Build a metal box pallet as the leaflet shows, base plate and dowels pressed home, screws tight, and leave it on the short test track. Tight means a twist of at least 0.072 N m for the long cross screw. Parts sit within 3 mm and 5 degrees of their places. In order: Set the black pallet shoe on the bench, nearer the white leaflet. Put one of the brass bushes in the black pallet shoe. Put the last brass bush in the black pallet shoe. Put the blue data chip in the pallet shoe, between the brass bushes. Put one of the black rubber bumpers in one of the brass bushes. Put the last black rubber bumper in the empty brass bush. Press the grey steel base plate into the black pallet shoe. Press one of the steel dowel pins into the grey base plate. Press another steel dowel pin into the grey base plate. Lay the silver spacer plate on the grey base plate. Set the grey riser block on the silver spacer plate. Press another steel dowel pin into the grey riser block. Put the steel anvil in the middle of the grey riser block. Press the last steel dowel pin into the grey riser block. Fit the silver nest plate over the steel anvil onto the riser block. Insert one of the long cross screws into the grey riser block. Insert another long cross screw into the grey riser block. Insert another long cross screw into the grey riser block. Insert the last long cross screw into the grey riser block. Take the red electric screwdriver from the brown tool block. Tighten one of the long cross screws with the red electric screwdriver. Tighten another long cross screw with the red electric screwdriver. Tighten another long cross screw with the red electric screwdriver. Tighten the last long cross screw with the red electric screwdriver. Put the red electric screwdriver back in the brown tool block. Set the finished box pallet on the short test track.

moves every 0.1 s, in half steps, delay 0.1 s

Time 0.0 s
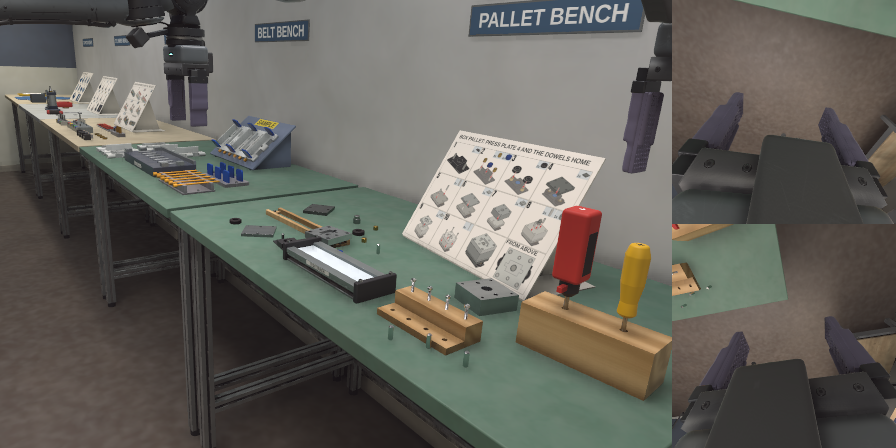C517 R582521365500600500558500419094e493475357 L435527493500600500558500419094e361481441

hold
B503501500
B512503500
B525505500
B537508500
B546510499
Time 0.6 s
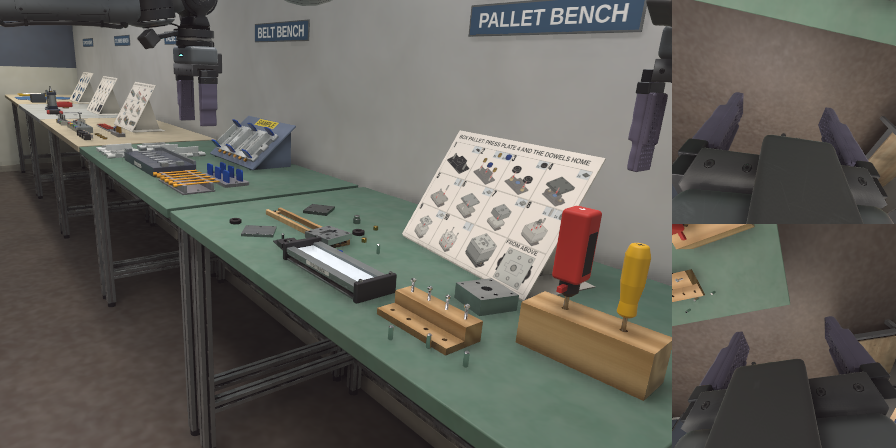C517 R587521370500600500559500419094e496475362 L440527498500600500558500419094e365481445

B553512499
B558513500
B561514500
B561514499
B558513499
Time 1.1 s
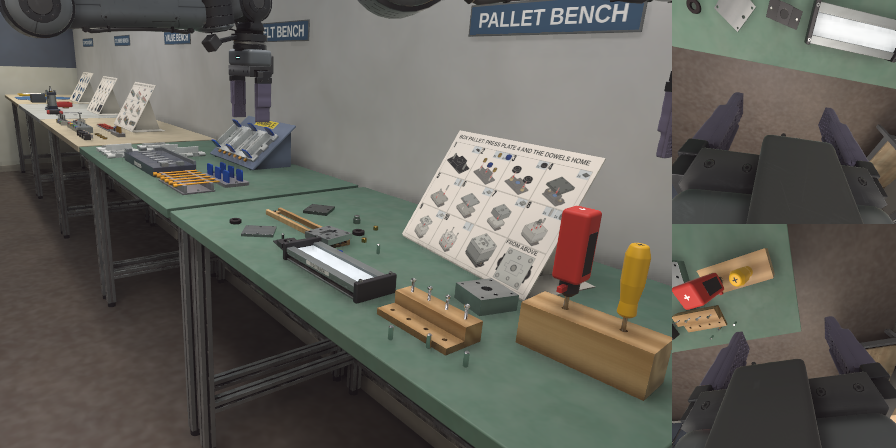C517 R606521391500600500558500419094e516475384 L459527520500600500558500418094e385481468

B553512500
B546510500
B537508500
B526506500
B514503500
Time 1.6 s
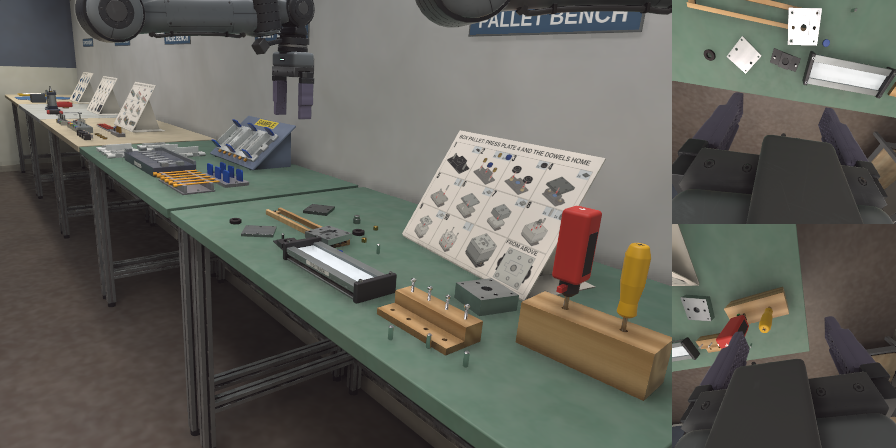C517 R627521414500600500558500419094e535475405 L480527543500600500558500418094e404481490

hold
hold
hold
hold
hold
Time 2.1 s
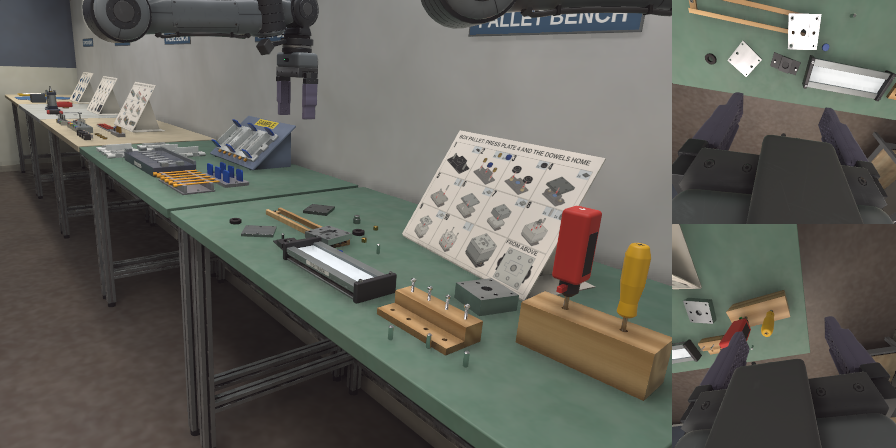C517 R628521415500600500558500419094e538475408 L481527544500600500558500418094e407481492

hold
R500502500 L500502500
R500510500e500510500 L500510500e500510500
R500524500e500524500 L500522500e500524500
R498534499e500536500 L498534499e500536500
R500542500e500540500 L500544500e500540500
R500552500e500542500 L500554500e500540500
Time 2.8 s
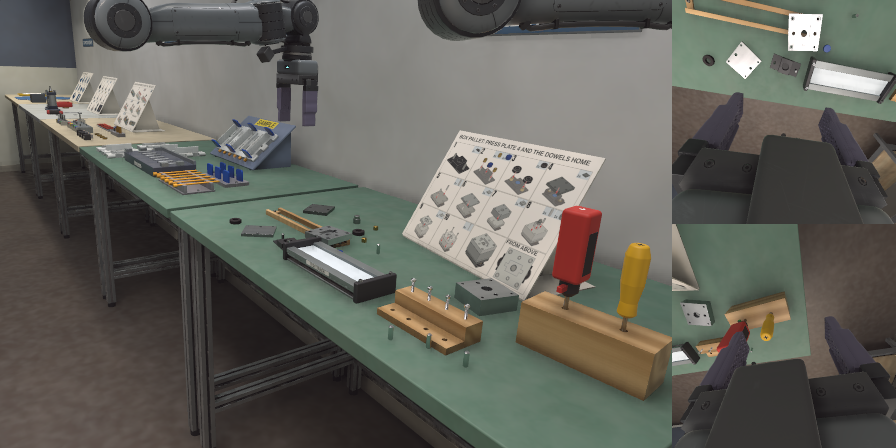C517 R628526415500600500558500419094e538479408 L481532544500600500558500418094e407485492

R500548500e500540500 L500548500e500540500
R500540500e500540500 L500540500e500540500
R500538500e500540500 L500538500e500540500
R500540500e500540500 L500540500e500540500
R500540500e500540500 L500540500e500540500
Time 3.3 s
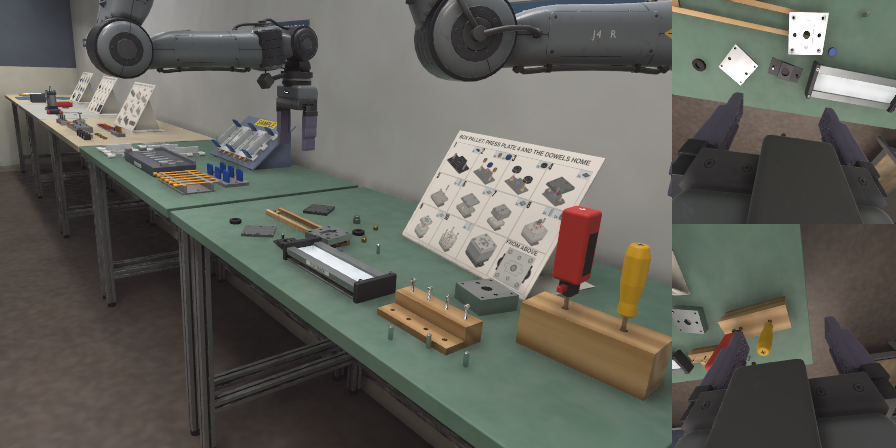C517 R628538415500600500558500419094e538491408 L481544544500600500558500418094e407497492

R500540500e500540500 L500540500e500540500
R500540500e500540500 L500538500e500540500
R500538500e500540500 L500538500e500540500
R500538500e500540500 L500538500e500540500
R502538501e500540500 L500538500e500540500
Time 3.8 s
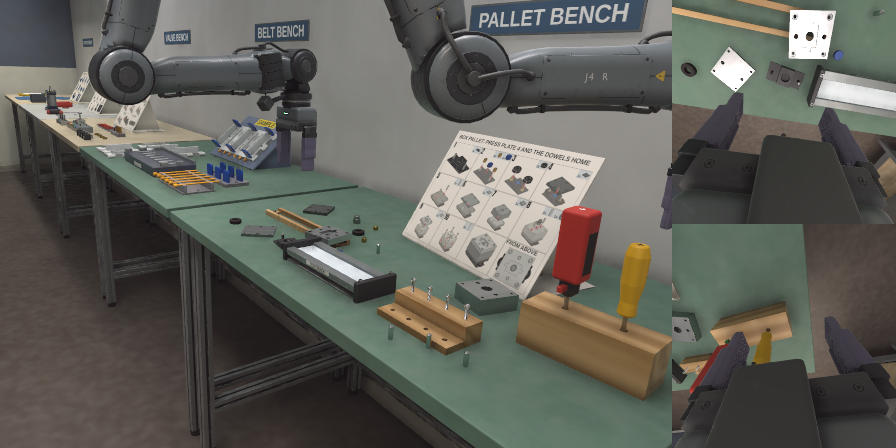C517 R628550415500600500558500419094e538502408 L481556544500600500558500418094e407508492

R500538500e500540500 L500538500e500540500
R500538500e500540500 L500538500e500540500
R500532500e500540500 L500532500e502540501
R500522500e502534501 L500522500e502534501
hold
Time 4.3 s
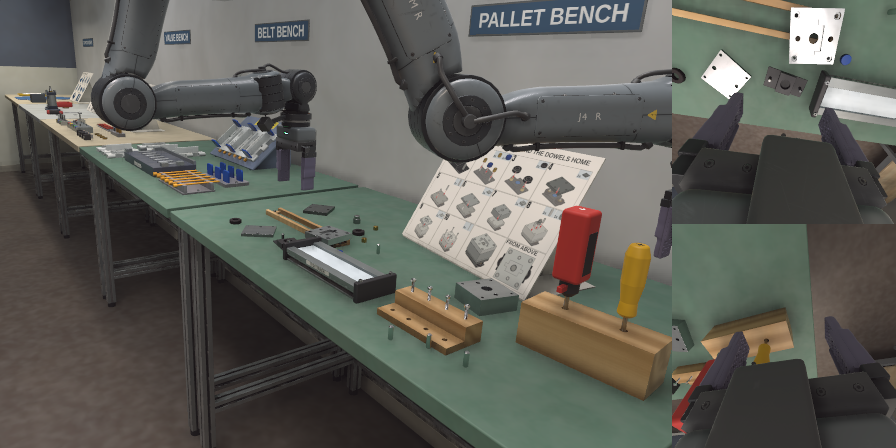C517 R628560415500600500558500419094e538513408 L481566544500600500558500418094e407519492

R500502500
hold
hold
L500502500
R499502497500500500460 L500502500500500500466
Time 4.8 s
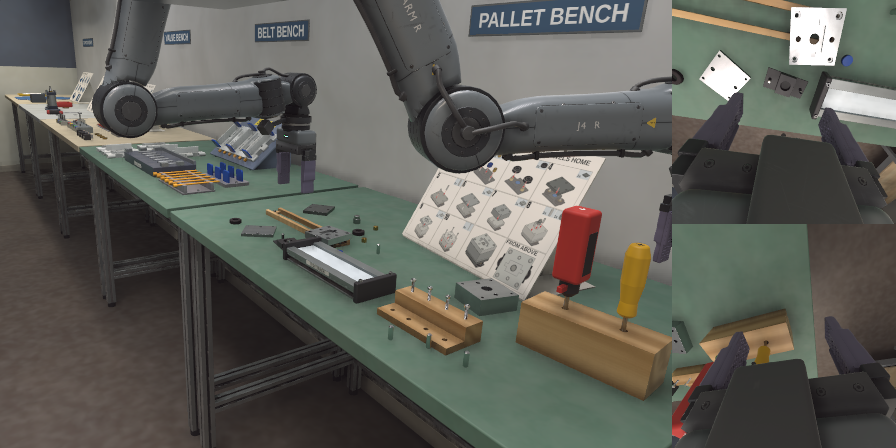C517 R628561415500600500558500419094e538515408 L481567544500600500558500418094e407521492

R501500481500500500460 L500506500500492500500
R503498461500500500460 L498512499500484500500
R498500436 L498516496500476500500
R485502419500502500460 L498520496500470500500
R456508422500508500460 L496524495500466500500
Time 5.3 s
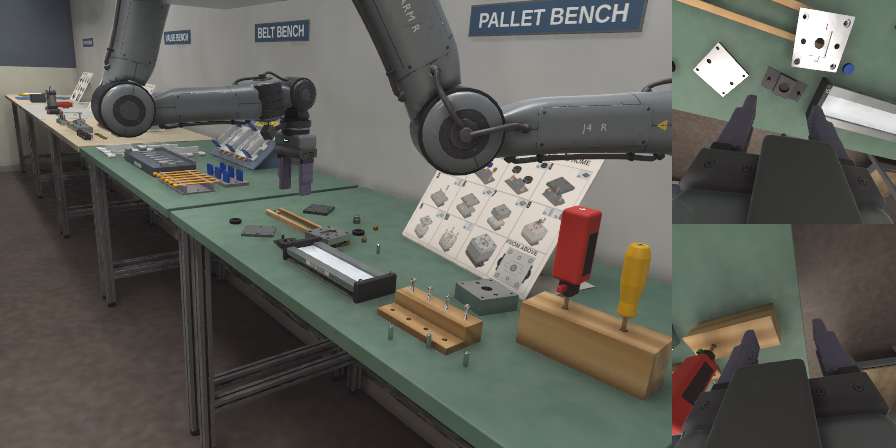C517 R627561404500600500558500419060e538515406 L481570544500600500569500428060e406521493

R432514437500516500470 L496526495500464500500
R413520453499520502500 L495526497500462500500
R407522466499520502500 L496524495500462500500
R405524484500520500500 L498524496500462500500
R405528505500520500500 L498526496500464500500
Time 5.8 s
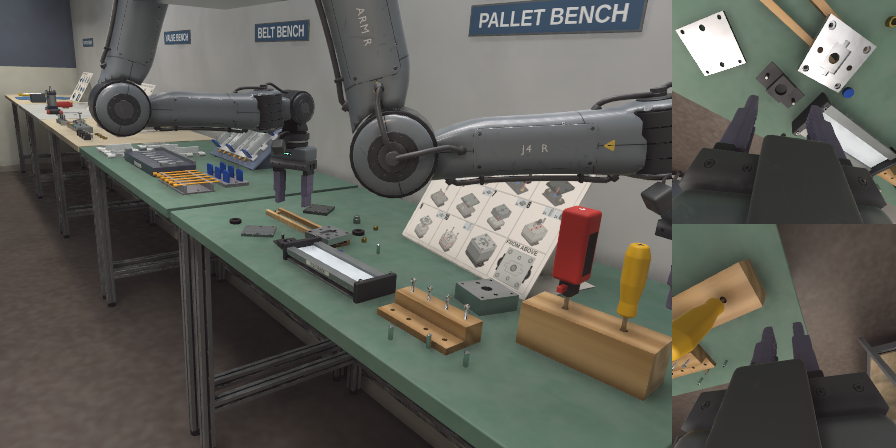C517 R609565391500600500546500411022e520522403 L480576542500600500588500453060e404521493

R409532530499518502500 L497524498500464500500
R419532549499516502500 L496524495500462500500
R425532558500516500500 L499524494500464500500
R427532562500514500500 L498526496500464500500
R424534562500514500500 L498524496501462498500
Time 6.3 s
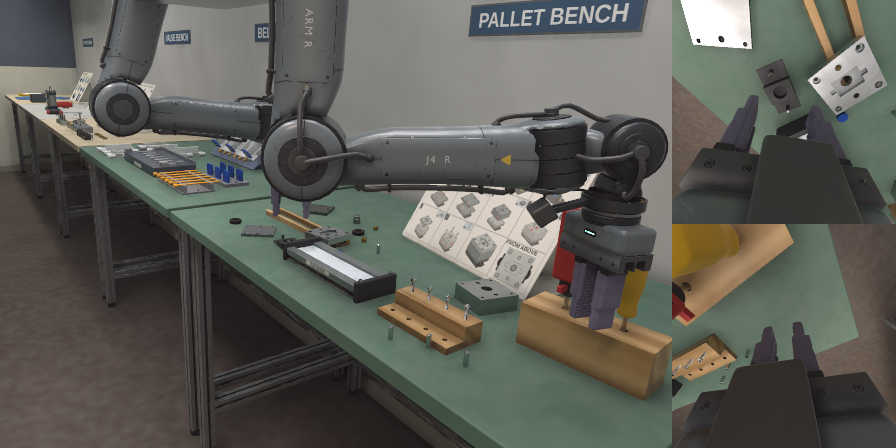C517 R583574401500600500529500404022e494525404 L479584541500600499600500491060e404520493

R422534558502514501500 L496524495500462500500
R418536546502510501500 L496524495500464500500
R417538538 L498524496500464500500
R422540527 L498524496502464501500
R435542521 L498522496502468501500
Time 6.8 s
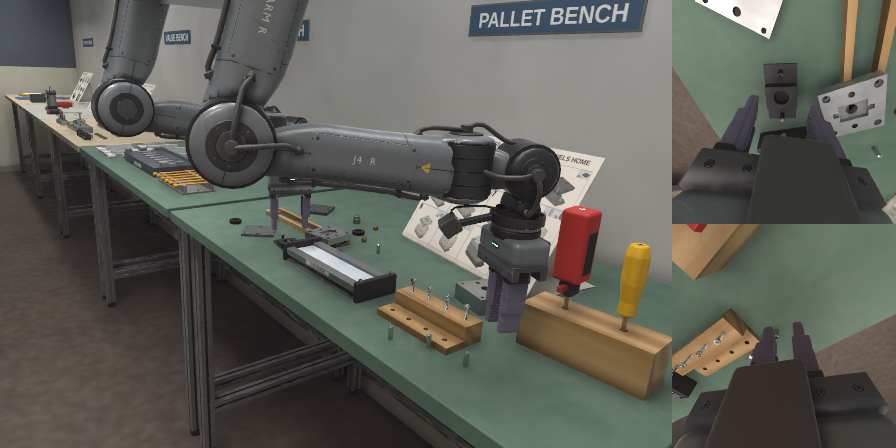C517 R560584414500600500520500402022e473520400 L478591540500600499596500527060e407521490

R459542514 L499516497500476500500
R481538504 L499512497500482500500
R494524501
R499508502 L500502500500498500500
hold
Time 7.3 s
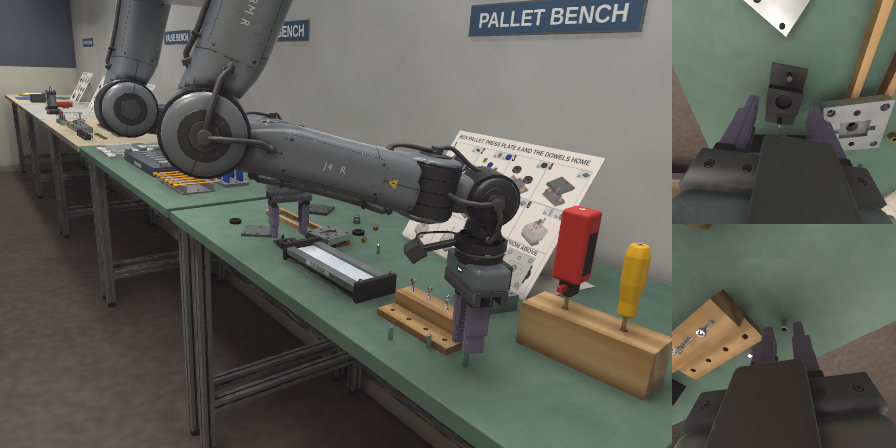C517 R552593417500600500521500402022e466518399 L478594539500600500590500543060e409521488

hold
L501502496500498500500
L503506492500496500500
L503518492
L502526497
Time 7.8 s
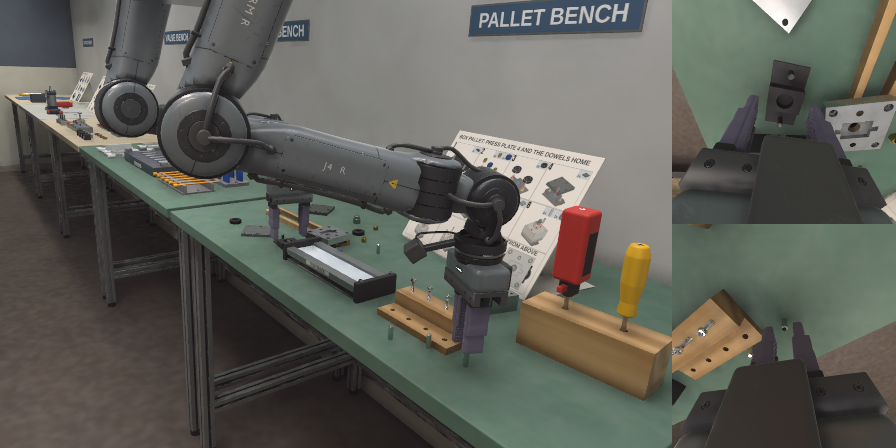C517 R552593417500600500521500402022e466518399 L478595538500600500589500545060e410521487

L500526500
L500522500
L500514500
hold
hold
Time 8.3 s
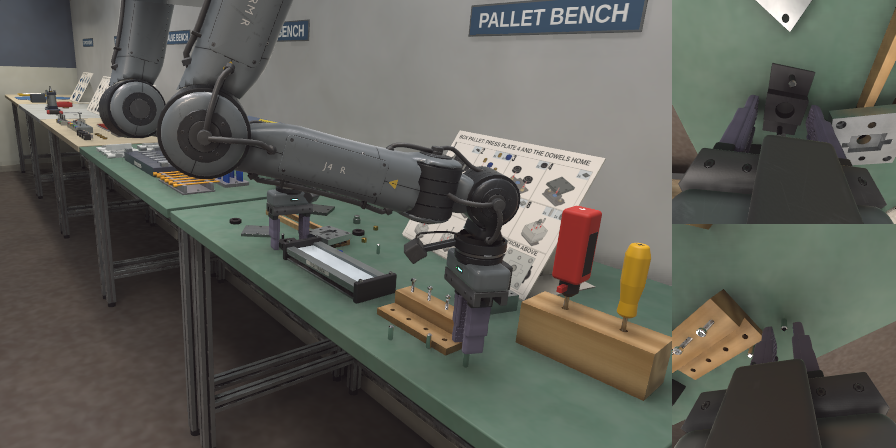C517 R552593417500600500521500402022e466518399 L478601538500600500589500545060e413521484

L499500502500500500460
L499500502500500500460
L500500500500500500460
hold
L500500500500500500460
L500500500500500500490
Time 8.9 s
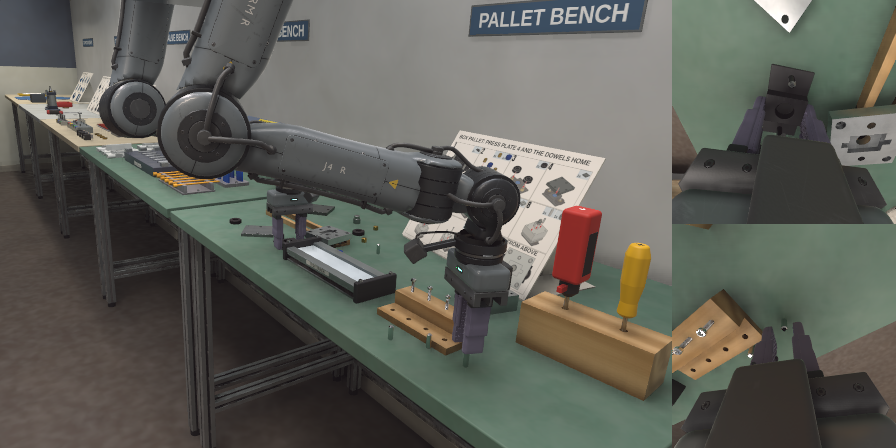C517 R552593417500600500521500402022e466518399 L478601538500600500589500545044e414521484

L500500500500500500490
L500500500500500500490
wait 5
L500478500
L502454501
L506432499
L512422493500502500500
L523444487500514500500
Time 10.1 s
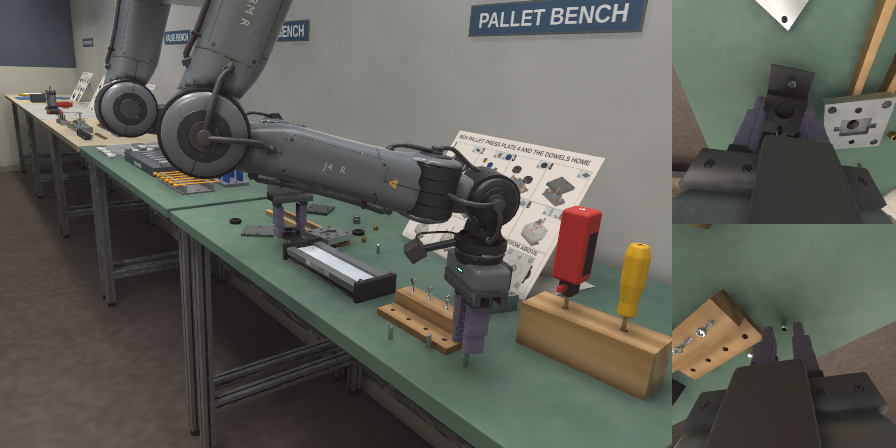C517 R552593417500600500521500402022e466518399 L479592538500600500589500545043e408521489

L534474482500528500500
L546492475498536499500
L550500473498536499500
L551502472500536500500
L552502473500536500500
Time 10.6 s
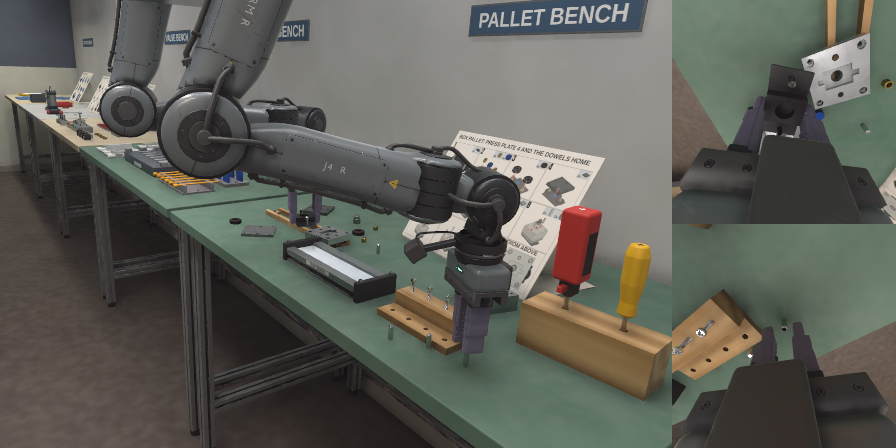C517 R552593417500600500521500402022e466518399 L487584533500600500597500525043e407522501

L552504473500536500500
L551504472498536499500
L551502472498536499500
L551502472500536500500
L551502472500536500500
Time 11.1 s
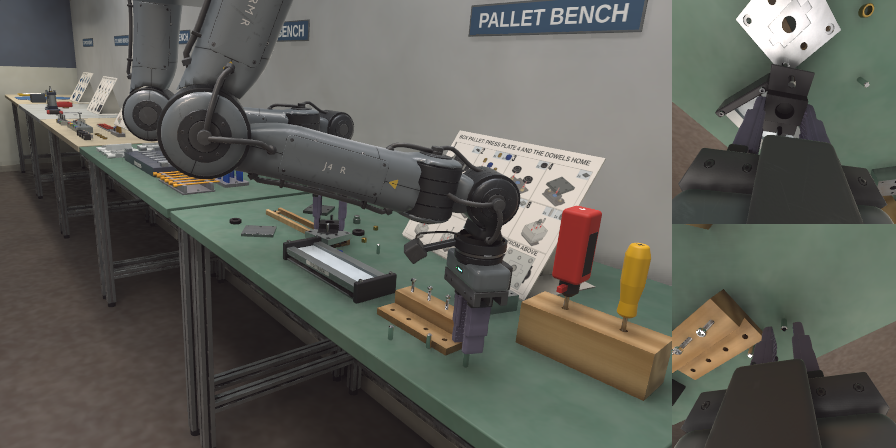C517 R552593417500600500521500402022e466518399 L503585525500600500599500487043e417524505

L551502472500536500500
L551502472500534500500
L551504474498534499500
L551504474498536499500
L551502472500536500500
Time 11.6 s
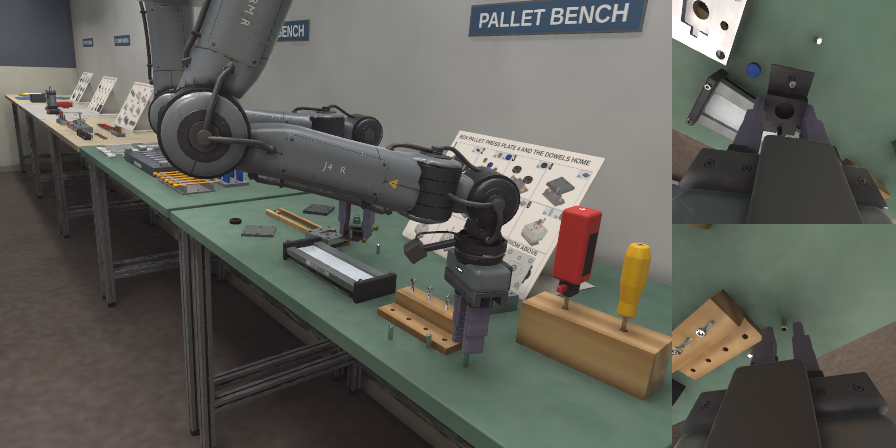C517 R552593417500600500521500402022e466518399 L517586517500600500589500454043e428525506

L551502472500536500500
L550502473498536499500
L547506474498536499500
L539514478501532498500
L530528484501522498500
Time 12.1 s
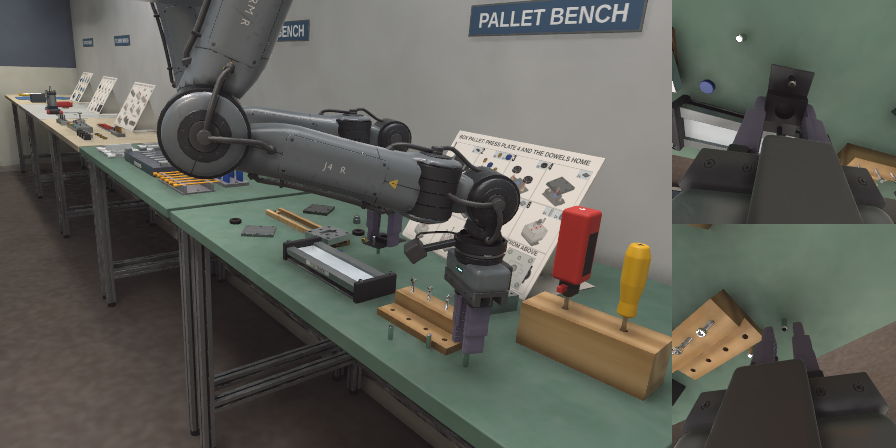C517 R552593417500600500521500402022e466518399 L531587509500600500567500426043e441523505

L521540487500512500500
L512542493
L504538498
L500522500
hold
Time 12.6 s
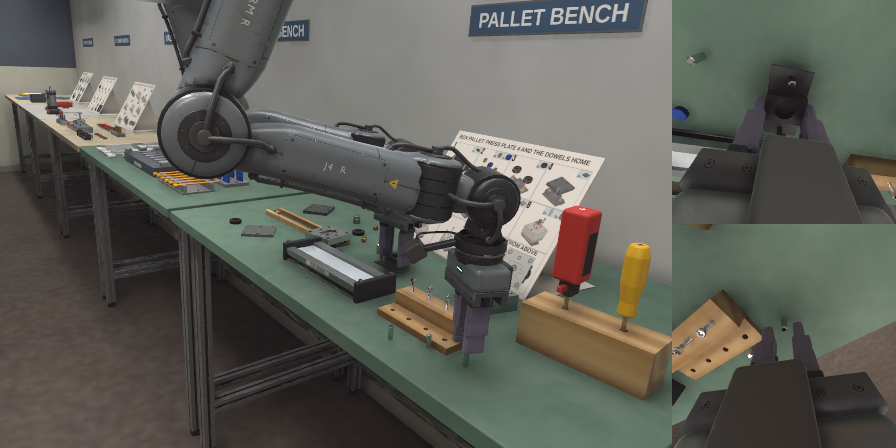C517 R552593417500600500521500402022e466518399 L536597507500600500559500419043e448522504

hold
L499508502
L499514502
L500512500
L500510500500502500513
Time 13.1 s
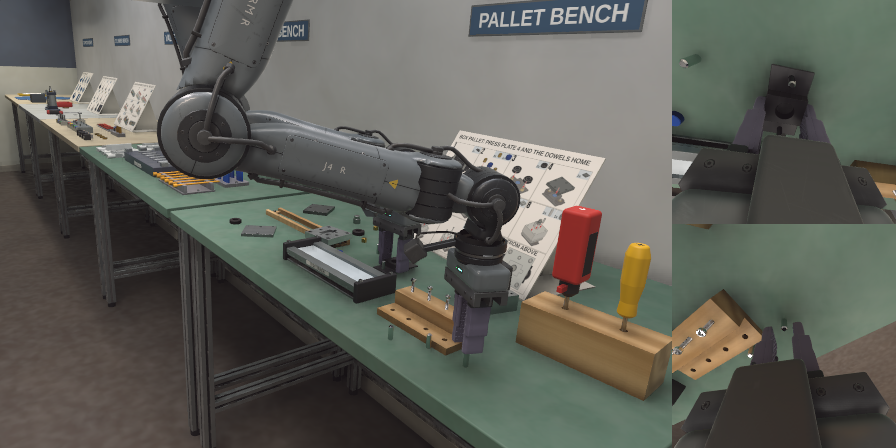C517 R552593417500600500521500402022e466518399 L536600507500600500559500419043e448522504

L500506500
L502502501
hold
hold
hold
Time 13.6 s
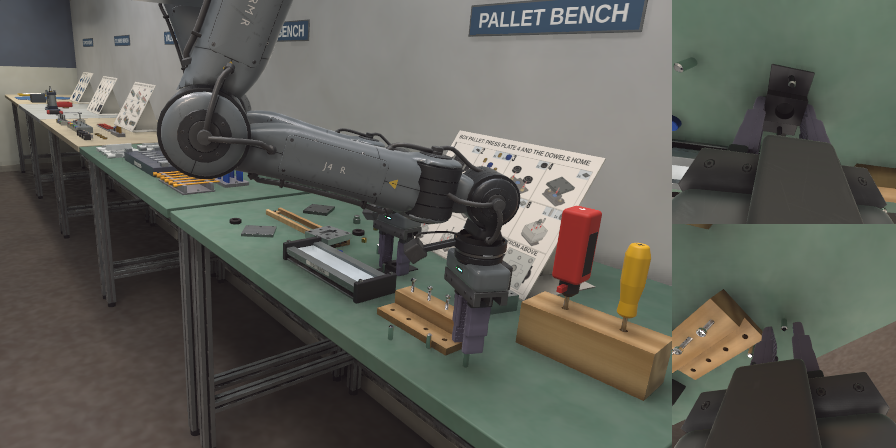C517 R552593417500600500521500402022e466518399 L536601507500600500558500419043e449522504

hold
hold
hold
hold
L500480500
L500456500
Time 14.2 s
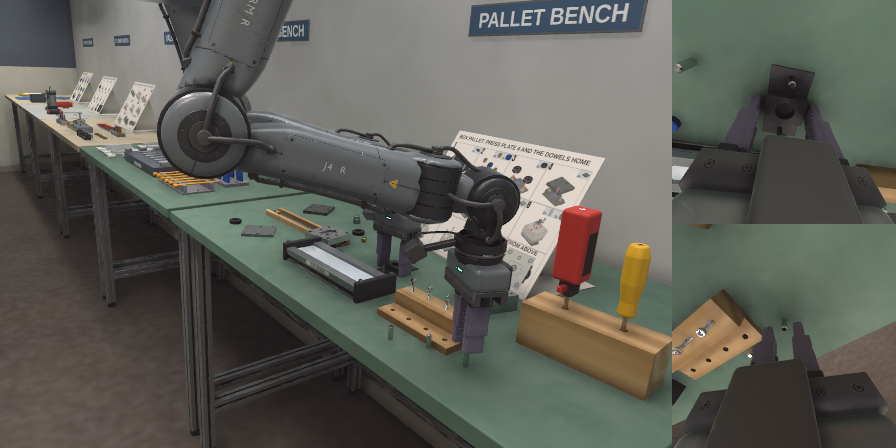C517 R552593417500600500521500402022e466518399 L536601507500600500558500419056e449522504

L498434503
L495428514500500500470
L487454547500504500500
L478490579500508500500
L473514593499510502500
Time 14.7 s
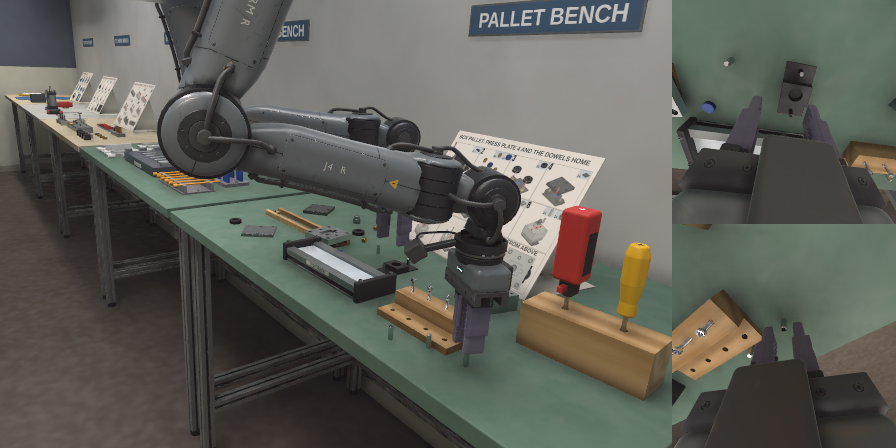C517 R552593417500600500521500402022e466518399 L534586514500600500556500417045e445523506

L474522596499510502500
L475524594500510500500
L473524593501510498500
L475522587500510500500
L479520578502508501500
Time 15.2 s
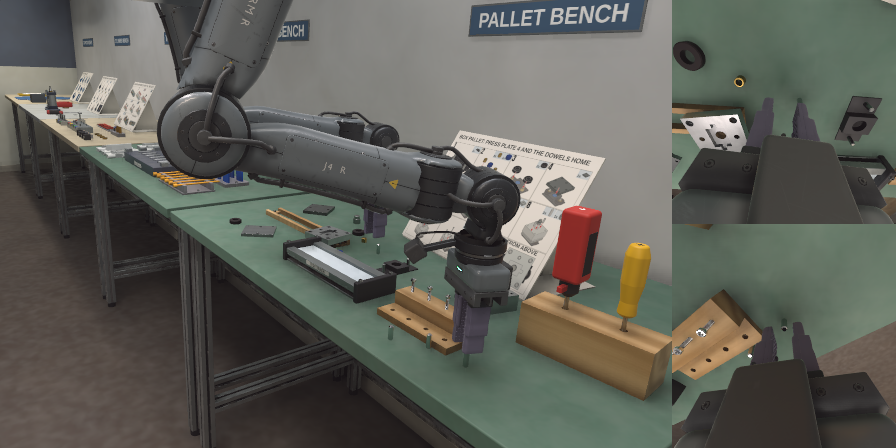C517 R552593417500600500521500402022e466518399 L526592540500600499548499412026e442523510

L486516560502506501500
L489510541500504500500
L494504520
hold
hold
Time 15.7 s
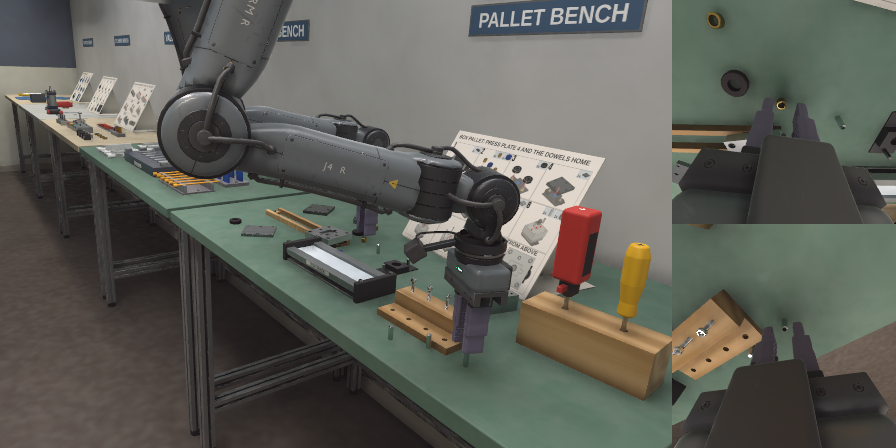C517 R552593417500600500521500402022e466518399 L523595552500600499544500410026e444523514

L500500500
hold
L499504502
L498508503500502500500
L496516502
L499522502
L500522500
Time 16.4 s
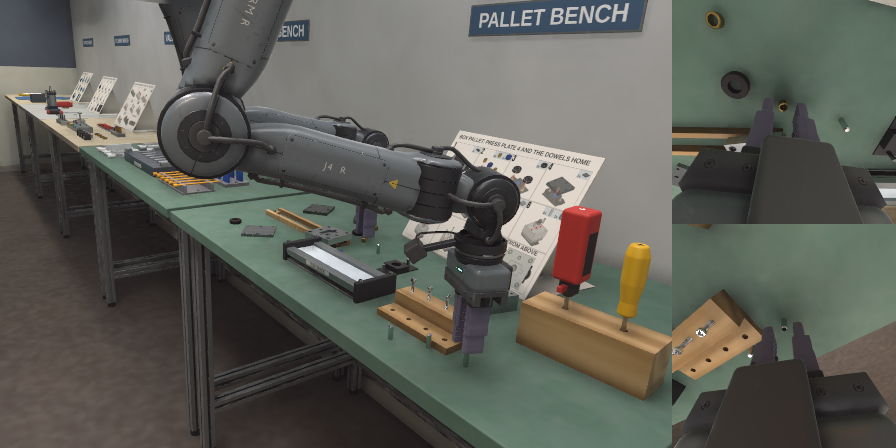C517 R552593417500600500521500402022e466518399 L523597552500600500543500410026e443523514

L501518498
hold
L500504500
L500500500501500498474
hold
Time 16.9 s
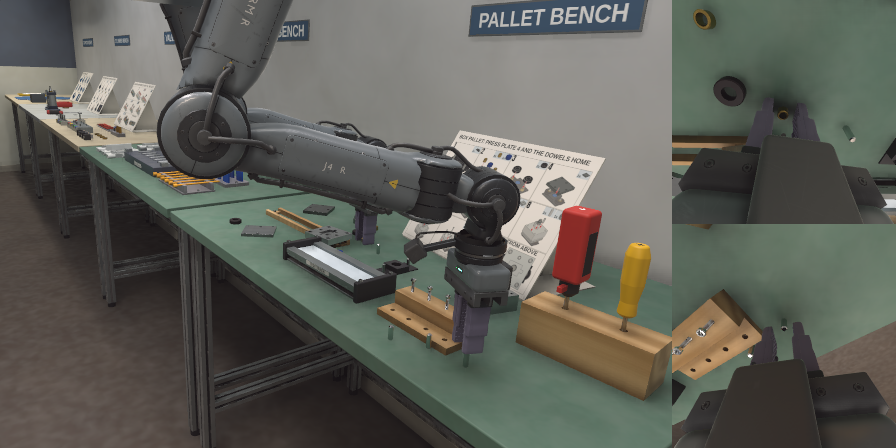C517 R552593417500600500521500402022e466518399 L523601552500600500543500410026e444522515

hold
hold
hold
hold
hold
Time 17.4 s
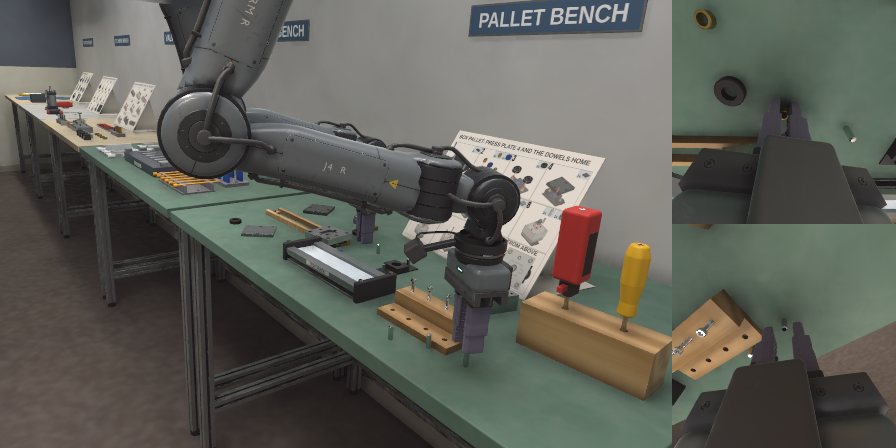C517 R552593417500600500521500402022e466518399 L523601552500600500543500410011e444523515

hold
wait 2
L500480500
L504460493
L517458468499496502500
L533468440499492502500
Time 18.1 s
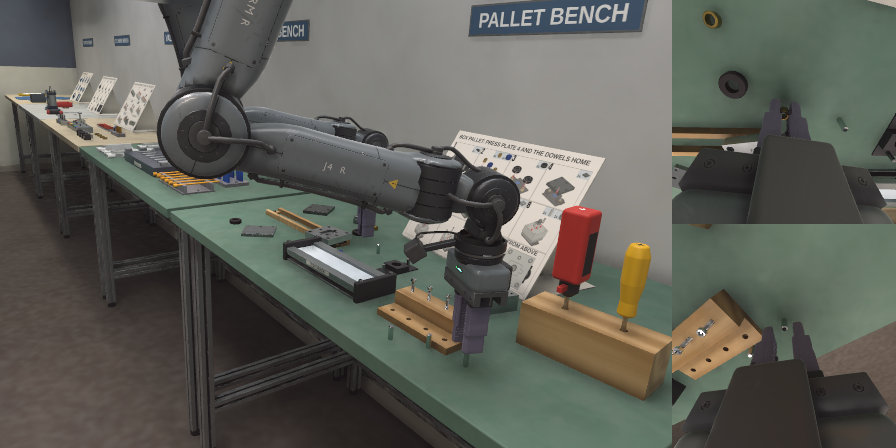C517 R552593417500600500521500402022e466518399 L524595551501600500544500410011e443523514

L544482421500490500500
L548490412500488500500
L549494410500488500500
L549496410500490500500
L547496413500490500500
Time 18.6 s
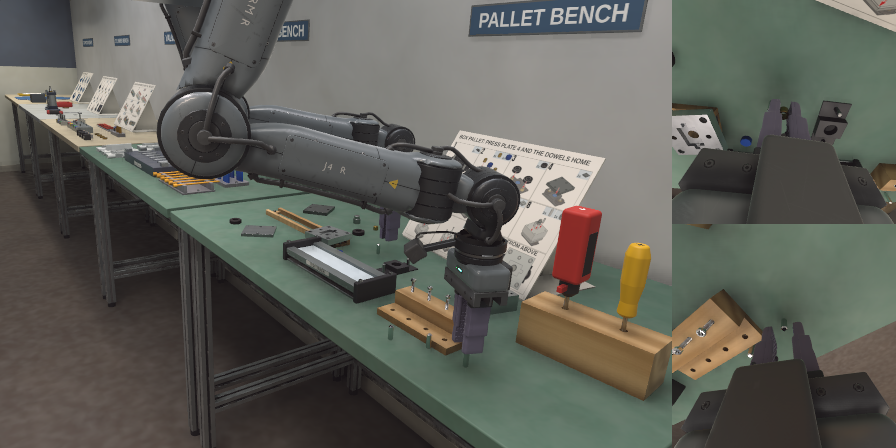C517 R552593417500600500521500402022e466518399 L536591528500600500553500415011e448522510

L542498424500490500500
L528508449498494499500
L516518472498496499500
L505516489
hold
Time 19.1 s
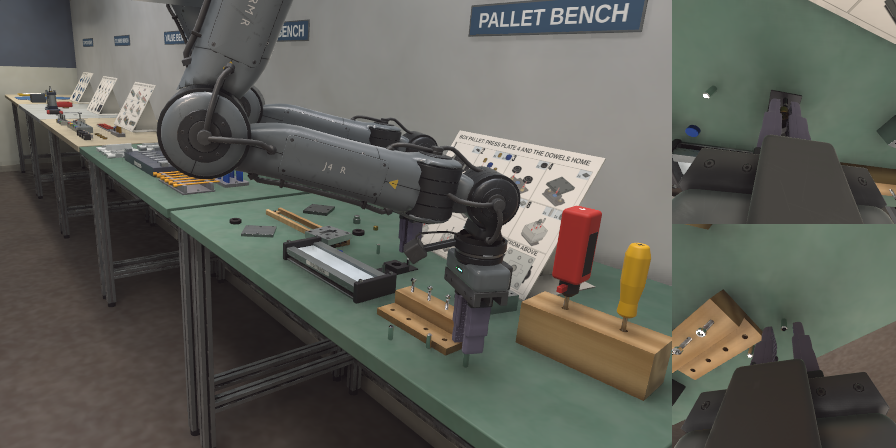C517 R552593417500600500521500402022e466518399 L544594513500600500559500419011e456520506

L500500500
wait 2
L500508500500502500500
L501516498
L501518498
L500518500
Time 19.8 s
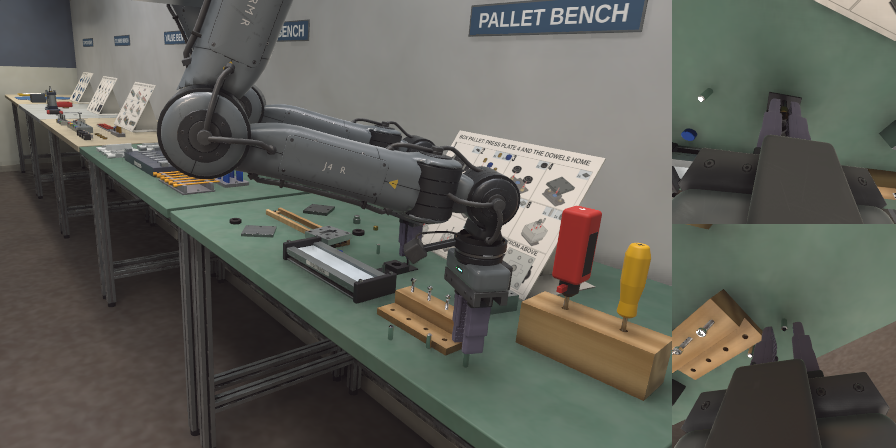C517 R552593417500600500521500402022e466518399 L544596513500600500558500418011e457519505

L500520500
L500520500500500500510
L500512500
hold
hold
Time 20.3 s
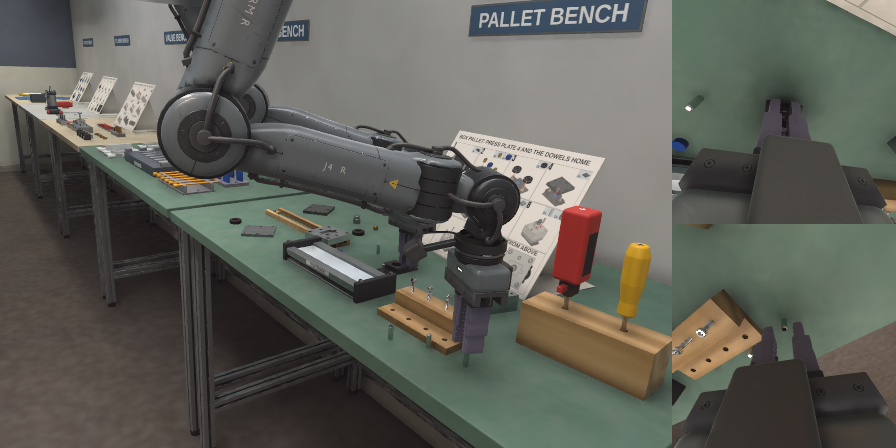C517 R552593417500600500521500402022e466518399 L544600513500600500558500418011e458519505

hold
hold
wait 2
L500480500
L499458504500500500505
L495452528
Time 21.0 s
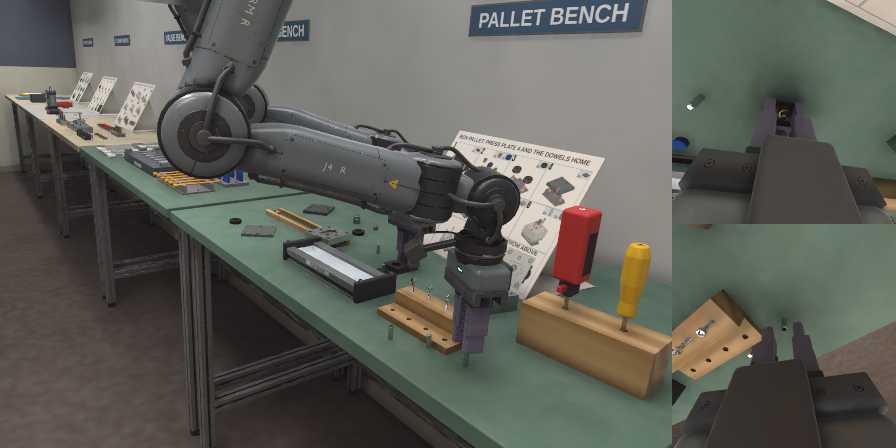C517 R552593417500600500521500402022e466518399 L544599513500600500558500418021e458519505

L489460555
L485480579
L483500593
L482508599502502501500
L482508601
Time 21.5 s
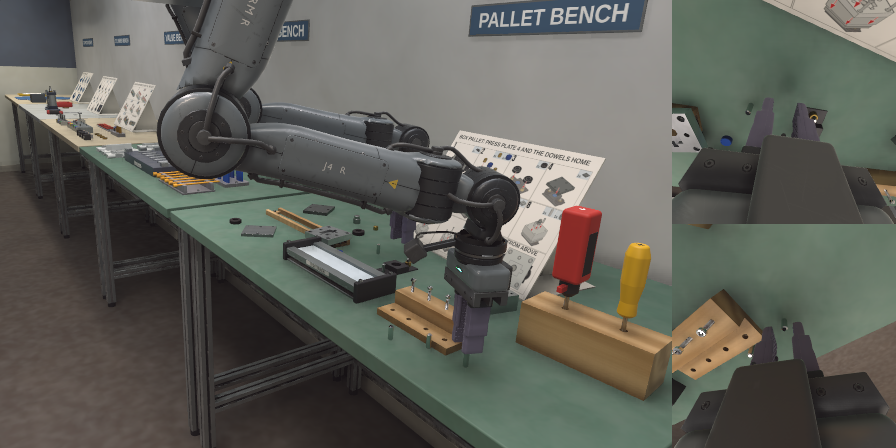C517 R552593417500600500521500402022e466518399 L541591529500600500558500418026e454520510

L483508600
L482508599
L482508599500500500500
L482510599
L483508593
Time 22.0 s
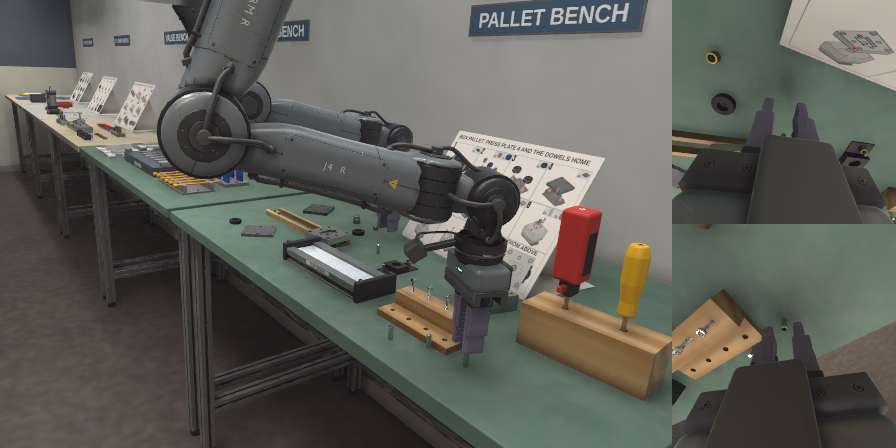C517 R552593417500600500521500402022e466518399 L536593557500600500557500418026e456518519

L484506584
L489504563
L491504542
L495502521
hold
